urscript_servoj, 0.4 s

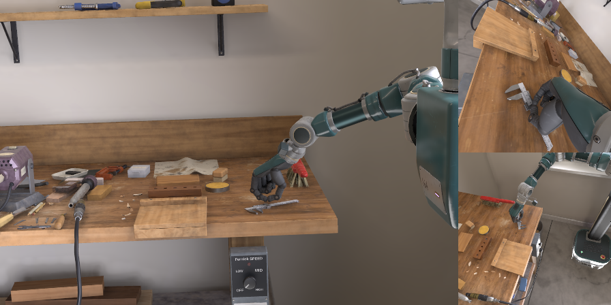R joints 83 106 -105 84 90 -32 8, 347 -678 14, 1 1 -100, 88 -48 0, 0, tips 17 38 107, 19 52 108, 6 43 74, -10 40 66, -22 39 60. Torso joints 721. Camera 474 1285 578, -1 -98 -21, -100 2 -3
servoj([1.4440, 1.8581, -1.8279, 1.4584, 1.5630, -0.5516, 0.1472])
rq_move(255)
set_thumb([0.017, 0.038, 0.107])
set_index([0.019, 0.052, 0.108])
set_middle([0.006, 0.043, 0.074])
set_ring([-0.010, 0.040, 0.066])
set_little([-0.022, 0.039, 0.060])
set_torso([0.721])

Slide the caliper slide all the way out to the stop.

servoj([1.4349, 1.8462, -1.8565, 1.4478, 1.5726, -0.5160, 0.1479])
set_thumb([0.017, 0.042, 0.105])
set_index([0.019, 0.049, 0.106])
set_middle([0.006, 0.043, 0.072])
set_ring([-0.010, 0.040, 0.064])
set_little([-0.021, 0.039, 0.058])
